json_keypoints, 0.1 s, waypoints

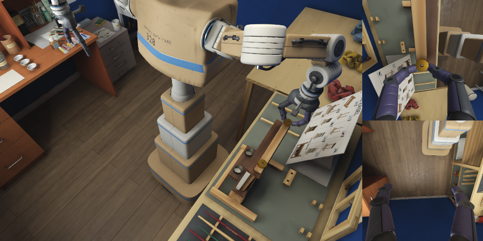R 337 -231 541, 0 0 -100, 0 100 0, 126, tips 0 -74 146, 0 74 147. L 24 560 400, 1 -12 -99, 9 -99 12, 19, tips 0 17 145, 0 -18 146. Base. Camera 643 673 1100, -41 -46 -79, -68 73 -6
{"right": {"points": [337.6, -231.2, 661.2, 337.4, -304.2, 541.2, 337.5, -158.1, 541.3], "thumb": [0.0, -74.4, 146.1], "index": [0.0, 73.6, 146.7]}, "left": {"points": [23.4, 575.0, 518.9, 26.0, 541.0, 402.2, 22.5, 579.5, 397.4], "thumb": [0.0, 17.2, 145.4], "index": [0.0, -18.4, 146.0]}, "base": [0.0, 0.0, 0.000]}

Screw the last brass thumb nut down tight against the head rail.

{"right": {"points": [337.6, -231.6, 661.3, 337.5, -304.5, 541.2, 337.7, -158.4, 541.5]}, "left": {"points": [29.3, 575.5, 518.2, 36.9, 535.6, 402.3, 24.4, 586.3, 396.0], "thumb": [0.0, 26.6, 145.5], "index": [0.0, -26.7, 146.1]}}
